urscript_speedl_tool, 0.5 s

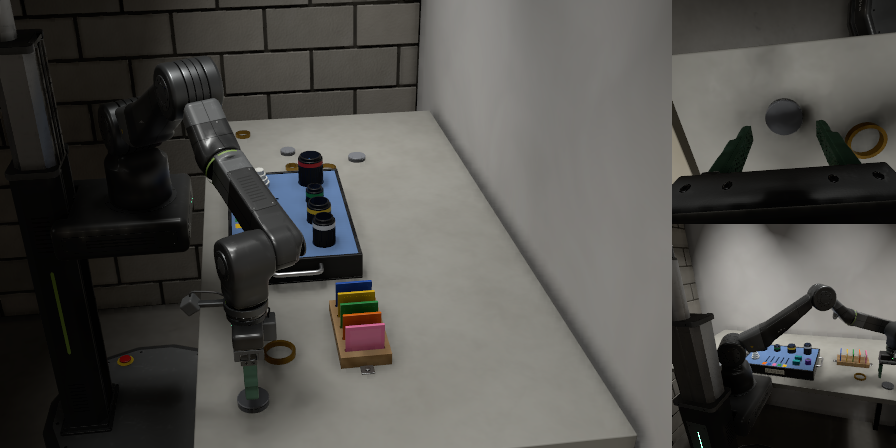R -148 844 1012, 0 100 0, -12 0 99, 73. Base. Camera 903, 0 49 87, 100 1 0

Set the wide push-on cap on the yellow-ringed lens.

speedl(in_tool([0.000, 0.000, 0.056, 0.00, 0.00, 0.00]), a=5)
rq_move(85)
set_base([0.000, 0.000, 0.000])
